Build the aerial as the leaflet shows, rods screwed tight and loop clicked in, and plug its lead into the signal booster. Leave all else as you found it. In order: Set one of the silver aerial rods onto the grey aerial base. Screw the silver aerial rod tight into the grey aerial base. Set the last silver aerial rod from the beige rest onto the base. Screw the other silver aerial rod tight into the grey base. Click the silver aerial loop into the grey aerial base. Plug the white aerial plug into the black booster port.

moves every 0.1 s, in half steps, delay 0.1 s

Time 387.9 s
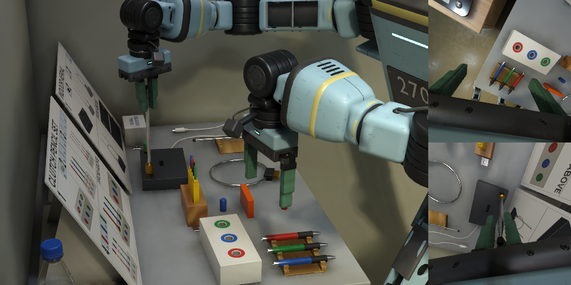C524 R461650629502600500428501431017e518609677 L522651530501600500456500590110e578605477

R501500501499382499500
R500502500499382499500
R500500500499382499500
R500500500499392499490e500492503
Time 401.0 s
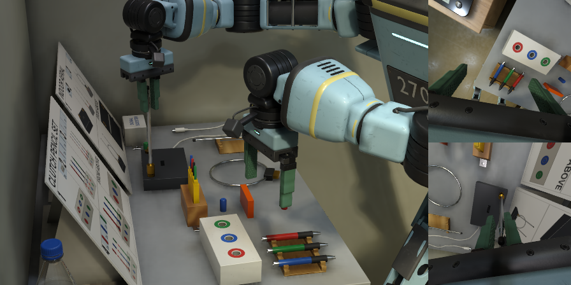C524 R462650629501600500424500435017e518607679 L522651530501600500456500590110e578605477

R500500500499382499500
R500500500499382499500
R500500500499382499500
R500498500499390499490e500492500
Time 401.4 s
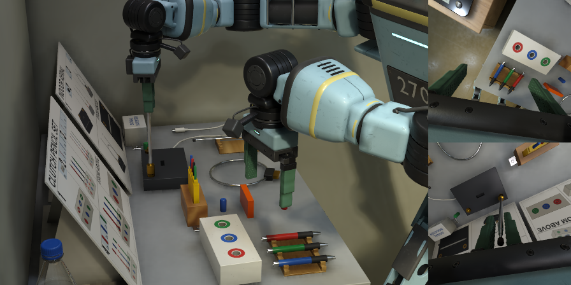C524 R462650629501600500503500400017e518606679 L522651530501600500456500590110e578605477

R500500500499432499500
R500500500500476500500
hold
R501502501500508500500
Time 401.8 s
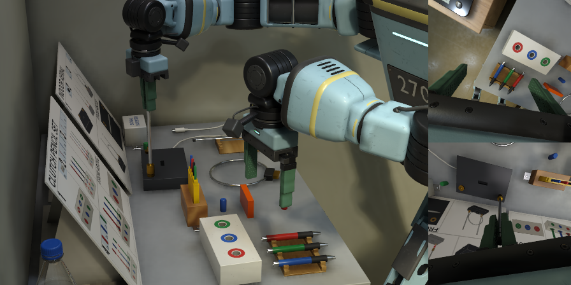C524 R462649629500600500553500415008e518605679 L522651529501600500456500590110e578605477

R501502501500550500497
R501502501503594500500
R501502501503614500500
R500502503504618501500e500500500
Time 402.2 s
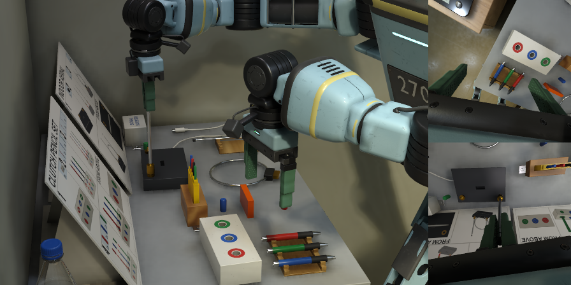C524 R462649629501600499520499402007e518606679 L522651529501600500456500590110e578605477

R500502503504616501500
R500502506504618501500
R500502506506618500500
R500502506506616500500e499500499
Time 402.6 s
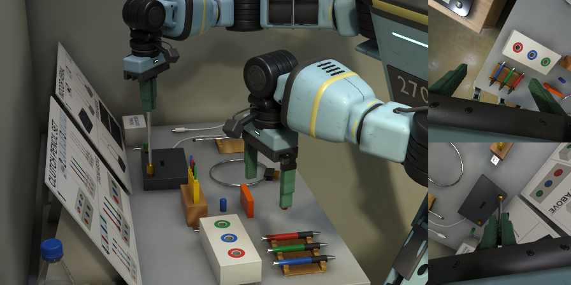C524 R462649628501600498437499422007e519607679 L522651529501600500456500590110e578605477

R501502504506616500500
R504502504506618500500
R504502504506618497500
R503502506506616497500
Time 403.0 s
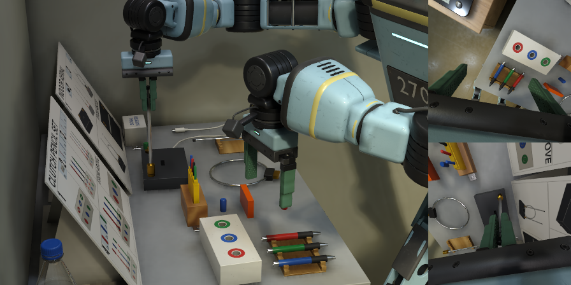C524 R462649628499600498400499500007e519608679 L522651529501600500456500590110e578605477

R501502504504618499500e497496497
R499502504503618500500
R499502504503618500500
R500502503503616500500
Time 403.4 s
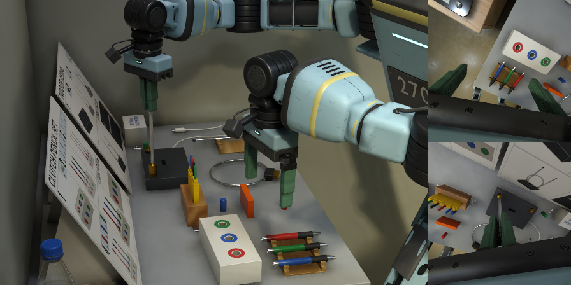C524 R462649629500600499436501577007e519608679 L522651529501600500456500590110e578605477

R500502503503616500500
R500502500503618500500
R500502500503616500500e499502496
R500502500503616500500
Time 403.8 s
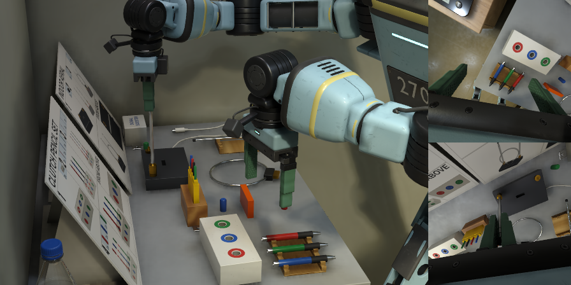C524 R462649629500600499519501598007e519610679 L522651530501600500456500590110e578605477

R500502500503616500500
R500502500503616500500
R500502500504618501500e499502496
R500502500504618501500
